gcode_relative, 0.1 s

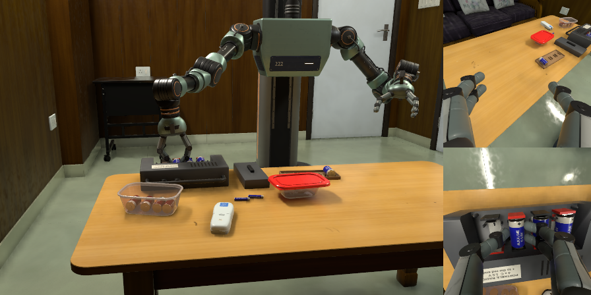R 581 -544 61, -1 9 -100, 0 100 9, 22, tips 0 -20 145, 12 19 146, -12 19 146. L 541 237 203, 63 -53 -56, -64 -77 0, 106, tips 0 62 145, 12 -61 147, -12 -61 147. Base. Camera 1843 -576 420, -96 14 -24, 14 99 0

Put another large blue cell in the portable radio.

T1 G91 G1 X-0.1 Y0.7 Z7.4 A0.0 B0.0 C0.0 S23.6
T2 G91 G1 X0.0 Y0.0 Z0.0 A0.0 B0.0 C0.0 S106.3
